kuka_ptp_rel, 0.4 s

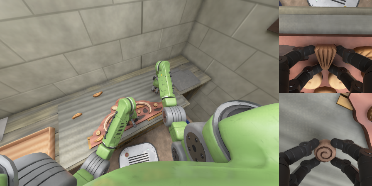R joints 8 -6 71 42 128 137 -9, 529 -260 83, 0 0 -100, -63 78 0, 18, tips 19 -17 145, 18 16 145, -18 16 145, -18 -17 146. L joints -39 -31 58 88 117 152 79, 328 1 49, 0 0 -100, -25 97 0, 32, tips 19 24 146, 18 -24 146, -18 -12 146, -18 12 146. Torso joints 720. Base. Camera 102 -16 735, 55 -12 -83, -21 -98 0

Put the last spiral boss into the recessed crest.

R: PTP_REL {A1 0.01, A2 0.08, A3 -0.05, A4 -0.05, A5 0.01, A6 -0.01, A7 0.00}
R: GRIP(2.8)
L: PTP_REL {A1 -0.01, A2 0.07, A3 -0.16, A4 -0.22, A5 0.63, A6 -0.74, A7 0.63}
L: GRIP(17.4)
